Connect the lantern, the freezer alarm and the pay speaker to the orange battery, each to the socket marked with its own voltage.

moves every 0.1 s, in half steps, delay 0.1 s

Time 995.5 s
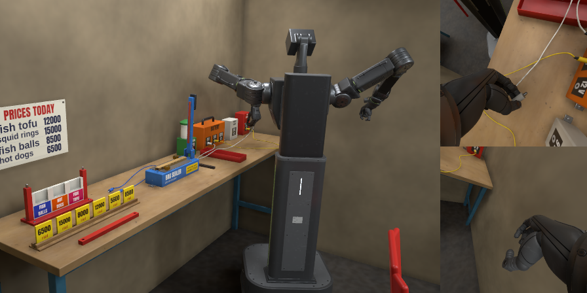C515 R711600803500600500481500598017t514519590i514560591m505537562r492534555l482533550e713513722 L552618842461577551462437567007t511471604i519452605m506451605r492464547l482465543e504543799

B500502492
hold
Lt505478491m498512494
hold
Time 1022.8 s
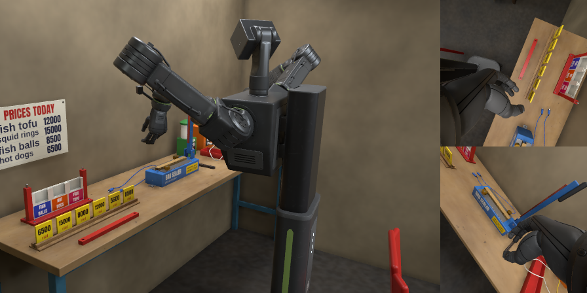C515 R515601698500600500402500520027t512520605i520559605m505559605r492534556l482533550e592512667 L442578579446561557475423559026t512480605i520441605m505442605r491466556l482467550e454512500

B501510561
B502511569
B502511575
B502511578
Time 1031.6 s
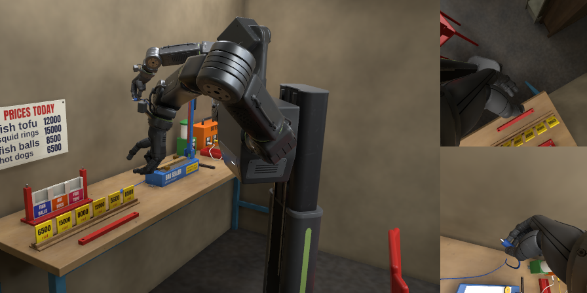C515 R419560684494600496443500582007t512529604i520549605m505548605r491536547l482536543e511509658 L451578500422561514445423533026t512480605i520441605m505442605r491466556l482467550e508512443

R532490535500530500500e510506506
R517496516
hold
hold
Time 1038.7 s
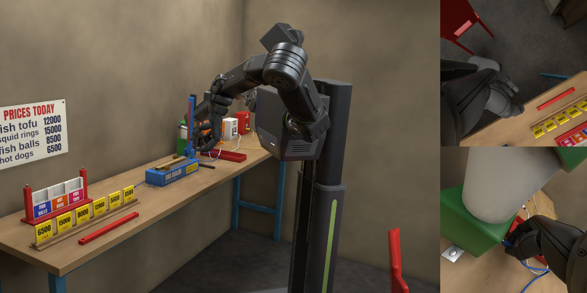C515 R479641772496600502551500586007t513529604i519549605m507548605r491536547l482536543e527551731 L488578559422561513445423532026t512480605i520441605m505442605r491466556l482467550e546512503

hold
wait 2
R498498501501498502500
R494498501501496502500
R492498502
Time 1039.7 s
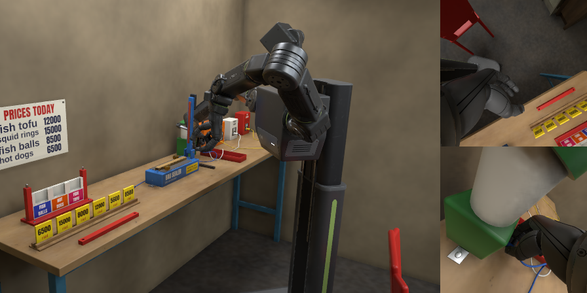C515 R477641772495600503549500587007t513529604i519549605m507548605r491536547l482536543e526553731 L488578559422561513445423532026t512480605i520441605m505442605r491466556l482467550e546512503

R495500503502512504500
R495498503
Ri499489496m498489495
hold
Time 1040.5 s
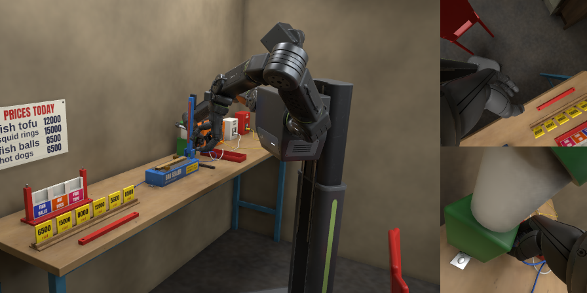C515 R476641773494600504555500584007t511529604i520548605m505549605r491536547l482536543e526556731 L488578559422561513445423532026t512480605i520441605m505442605r491466556l482467550e546512503

Rt507523490i498490496
R496500502502504504500
R496498502
hold
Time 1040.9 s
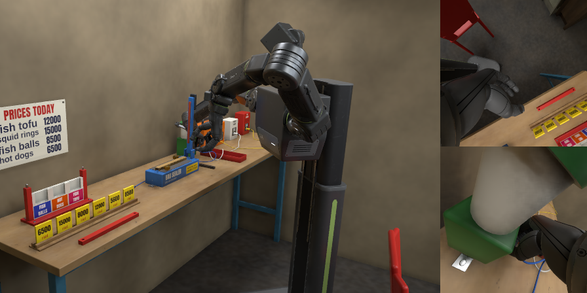C515 R476641773492600504557501582007t511530604i520548605m505549605r491536547l482536543e525556731 L488578559422561513445423532026t512480605i520441605m505442605r491466556l482467550e546512503

hold
hold
R496498502501502502500
R496498502501504502500
R495498503501506502500
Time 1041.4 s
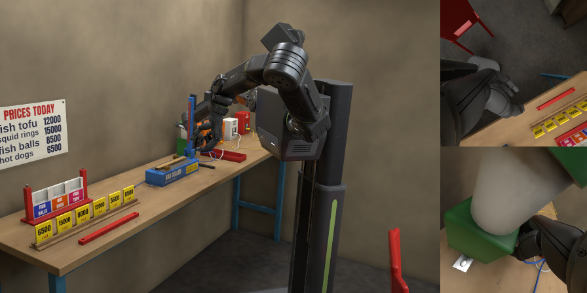C515 R475641773492600505558501581007t511530604i520548605m505549605r491536547l482536543e525557730 L488578559422561513445423532026t512480605i520441605m505442605r491466556l482467550e546512503

R495498503501508502500t508523490m499488494
hold
hold
hold
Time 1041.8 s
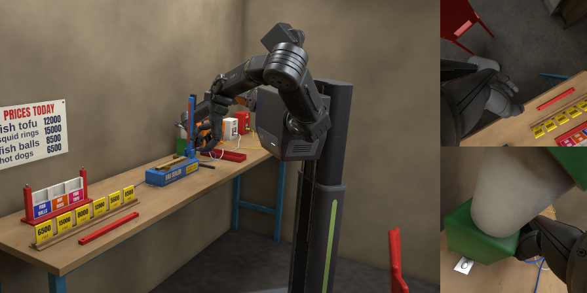C515 R475641774492600505561501579007t510530604i520548605m505549606r491536547l482536543e525558730 L488578559422561513445423532026t512480605i520441605m505442605r491466556l482467550e546512503

R496498500499502503500
R496496502t510523490
R497496504502502504500
R498498505501502502500
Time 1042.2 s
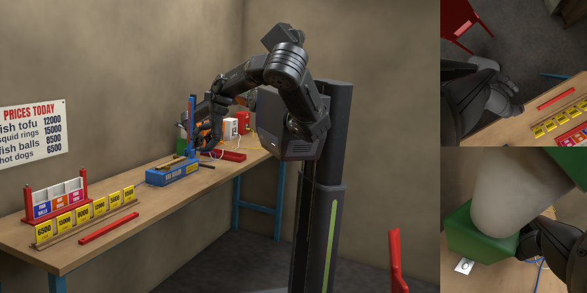C515 R475641774492600505562501579006t511530604i520548605m505549606r491536547l482536543e525558730 L488578559422561513445423532026t512480605i520441605m505442605r491466556l482467550e546512503

R497502504
R496504502
R496504500501500502500
R493502499
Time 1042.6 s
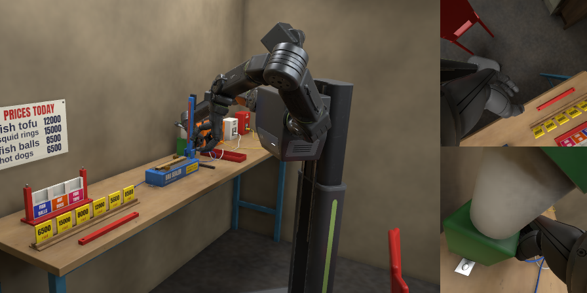C515 R475641774491599505562501578006t511530604i520547605m504549606r491536547l482536543e525559730 L488578559422561513445423532026t512480605i520441605m505442605r491466556l482467550e546512503

R494500496
R496498496500498500500
R497496499500496500500
R500496500499494498500t510521490i498490496m500486492
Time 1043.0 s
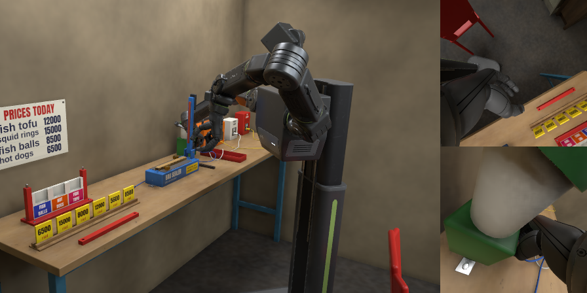C515 R475641774491599506562501579006t511531604i520548605m504550606r491536547l482536543e525558730 L488578559422561513445423532026t512480605i520441605m505442605r491466556l482467550e546512503

R502498499499492498500
R502500499499492498500
hold
R500500500
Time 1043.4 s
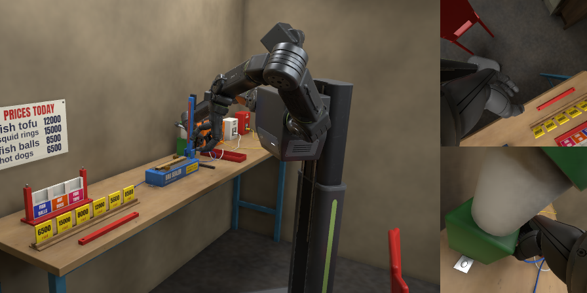C515 R475641773492600505558501581006t513531604i521548605m506550605r491536547l482536543e525557730 L488578559422561513445423532026t512480605i520441605m505442605r491466556l482467550e546512503

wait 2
R502500499
R504500496
R506500495
hold
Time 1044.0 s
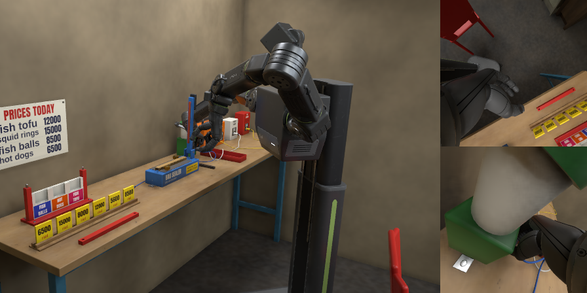C515 R475641773492600505558501582006t514531604i521548605m506549605r491536547l482536543e525557730 L488578559422561513445423532026t512480605i520441605m505442605r491466556l482467550e546512503

R507500496
R509500496t505521491m498486493
R504498498
R502498499
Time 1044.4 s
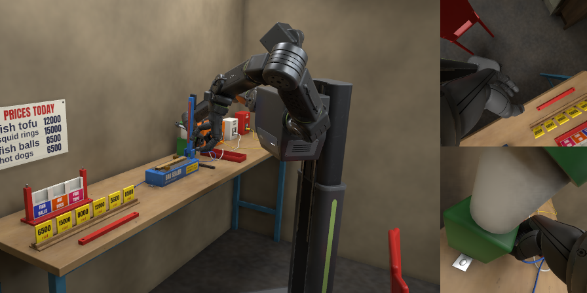C515 R476641773492600505558501582006t515530604i521548605m505549605r491536547l482536543e526555731 L488578559422561513445423532026t512480605i520441605m505442605r491466556l482467550e546512503

hold
Rm500488494
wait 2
R502500499t503518493i498492497m500490495
Rt501508498i499496499m500496498
Rt500499500i500501500m499500500
Ri500501500m500501500
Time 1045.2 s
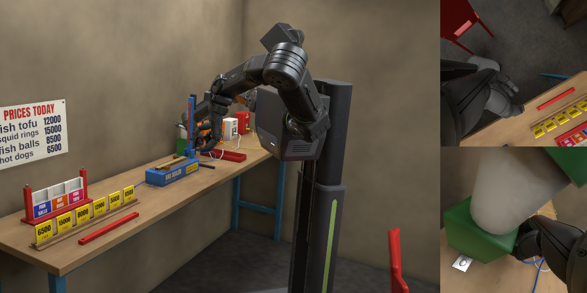C515 R476641773492600505558501582006t514530604i521548605m505549605r491536547l482536543e525556731 L488578559422561513445423532026t512480605i520441605m505442605r491466556l482467550e546512503

Rt501499500i500502500m500502500
Rt501499500i500502500m500502500
Rt501496500i500505500m500504500
Rt499494500i500506500m500505500r500500503l500499501
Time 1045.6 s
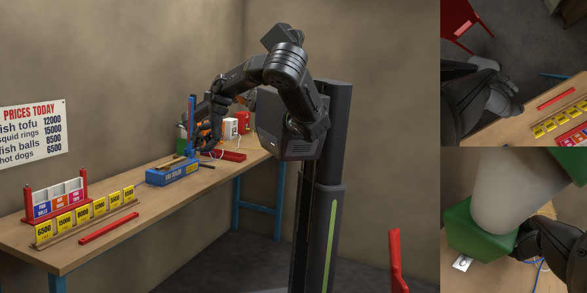C515 R476641773492600505558501581011t515528604i521551605m505551605r491536547l482536543e525556731 L488578559422561513445423532026t512480605i520441605m505442605r491466556l482467550e546512503

Rt498495500i499504500r500499504l500499504
Rt498498500i499502500m501502500r500498506l500499503
Rt499501500i499499500m501499500l501498505
Rt499502500r500500503
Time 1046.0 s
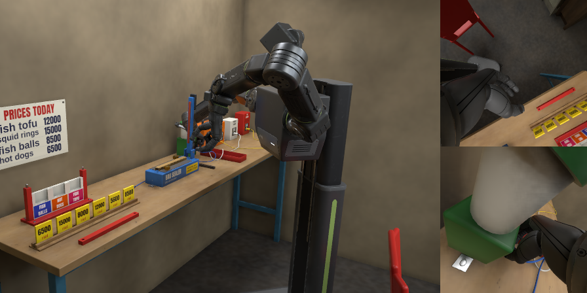C515 R476641773492600505558501581021t513522604i520556605m505556605r491535551l481534546e525556731 L488578559422561513445423532026t512480605i520441605m505442605r491466556l482467550e546512503

R509486496500498500500t499497500i500503500m500503500r500500502
R521464489500496500500l500500502
R534430483500486500500
R539394480500474500500r500500501
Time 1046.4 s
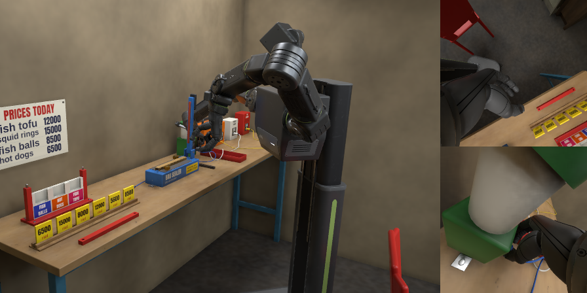C515 R476640773492600504557501582024t512521605i520557605m505557605r491534555l482533549e526553731 L488578559422561513445423532026t512480605i520441605m505442605r491466556l482467550e546512503

R535374485500460500500
R527364491499450498500
R517378498499446498500
R510404502499452498500
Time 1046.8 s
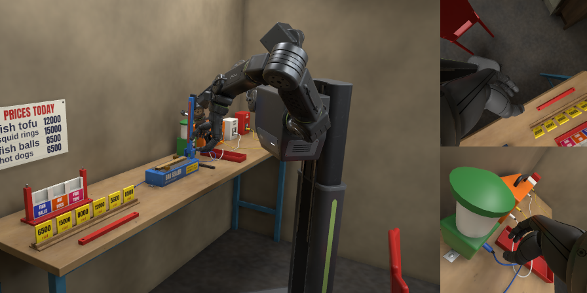C515 R482621770491600504540500591026t512520604i520558605m505559605r491534555l482533550e534532728 L488578559422561513445423532026t512480605i520441605m505442605r491466556l482467550e546512503

R505436502499464498500
hold
hold
R502496499
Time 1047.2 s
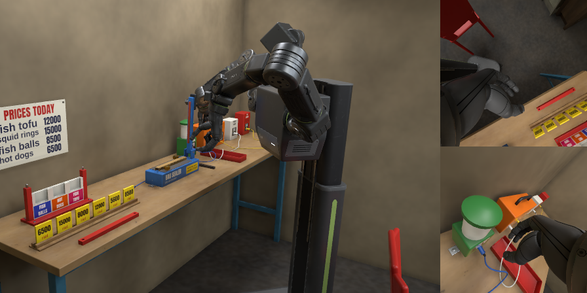C515 R483608771492600501518500598026t512520604i520559605m505559605r491534555l482533550e541521725 L488578559422561513445423532026t512480605i520441605m505442605r491466556l482467550e546512503

hold
hold
B500500497
B501501489
B501503476
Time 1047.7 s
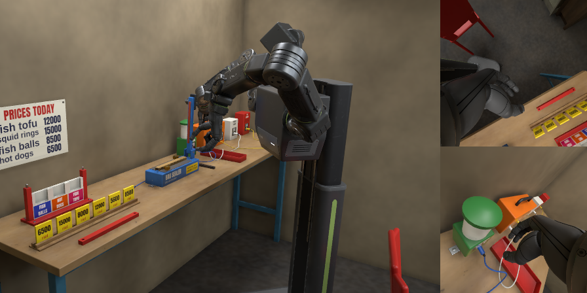C515 R483608771492600501518500598026t512520604i520559605m505559605r491534555l482533550e541521725 L488578559422561513445423532026t512480605i520441605m505442605r491466556l482467550e545512503

B502504463
B503505451
B504506441
B504507432
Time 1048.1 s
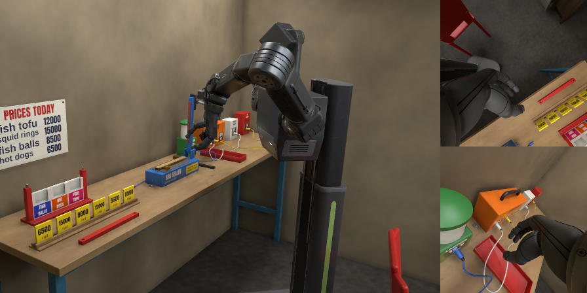C515 R498608778492600502527500596026t512520604i520559605m505559605r491534555l482533550e552521726 L483578567424561521448423537026t512480605i520441605m505442605r491466556l482467550e535512505

B504507425
B504508421
B504508420
B505508420
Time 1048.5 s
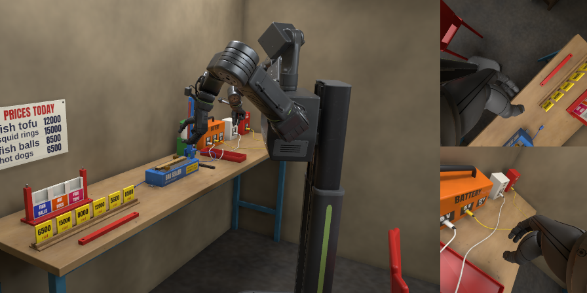C515 R534608788493600503547500588026t512520604i520559605m505559605r491534555l482533550e575521726 L474578585430561536457423547026t512480605i520441605m505442605r491466556l482467550e513512514

B505508422
R501498498 B504508427
B503507435
B503505444
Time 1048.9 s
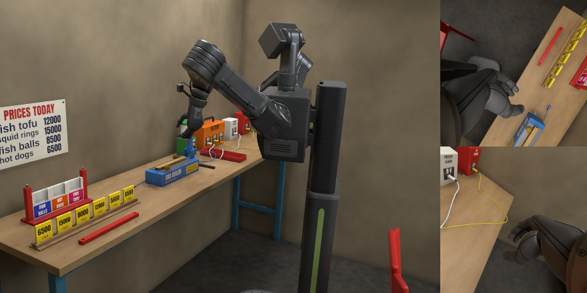C515 R573608790494600505565500576026t512520604i520559605m505559605r491534555l482533550e600521721 L470578605440561551469423556026t512480605i520441605m505442605r491466556l482467550e491512528

B503504454
B502503466
B501503479
B500502491
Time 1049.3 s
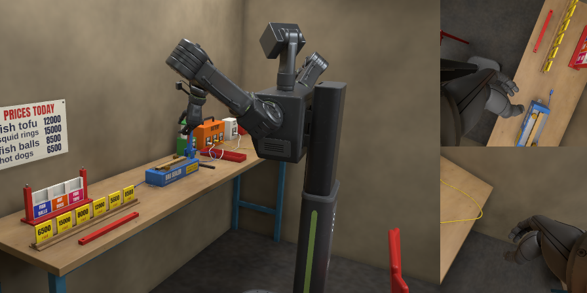C515 R598608787494600506575501566026t512520604i520559605m505559605r491534555l482533550e615521715 L470578619447561559477423560026t512480605i520441605m505442605r491466556l482467550e480512539

B501505498
B502513501
B503523500
B503532500
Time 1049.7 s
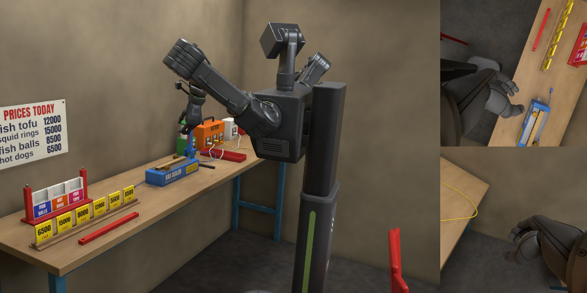C515 R600609785494600506576501565026t512520604i520559605m505559605r491534555l482533550e615521712 L469577619448561559478423560026t512480605i520441605m505442605r491466556l482467550e478512538

B504540500
B505548500
B506555500
B507561500
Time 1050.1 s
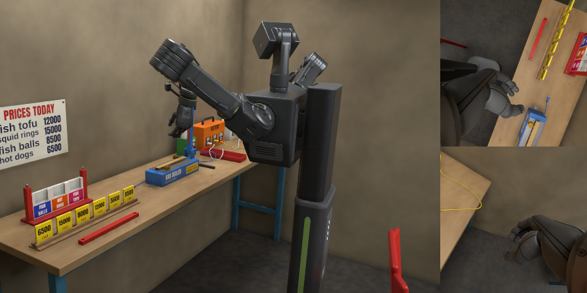C515 R591608771494600506576500565026t512520604i520559605m505559605r491534555l482533550e607521698 L461578604448561560478423560026t512480605i520441605m505442605r491466556l482467550e470512524

B508566500
B508569500
B508571500
B508573500
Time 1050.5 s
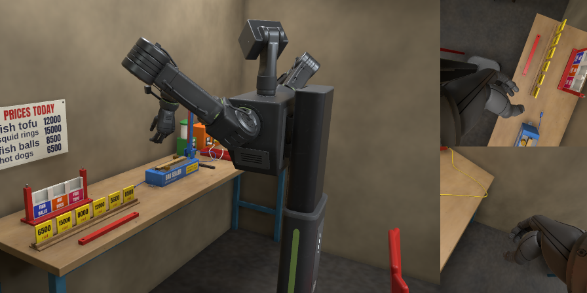C515 R576608745495600506576500565026t512520604i520559605m505559605r491534555l482533550e590521669 L445578578448561560478423560026t512480605i520441605m505442605r491466556l482467550e452512495

B508573499
B508572500
B507569500
B507566500
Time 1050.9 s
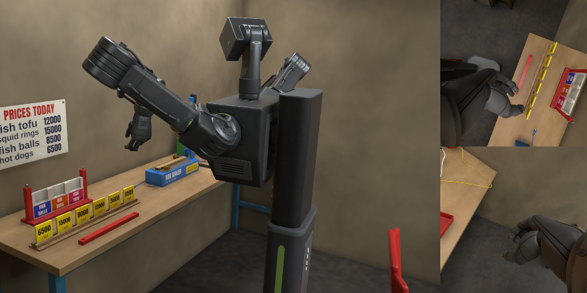C515 R563608722495600506576500565026t512520604i520559605m505559605r491534555l482533550e578521649 L432578555448561560478423560026t512480605i520441605m505442605r491466556l482467550e441512475

B507561500
B506555500
B505548500
B505541500
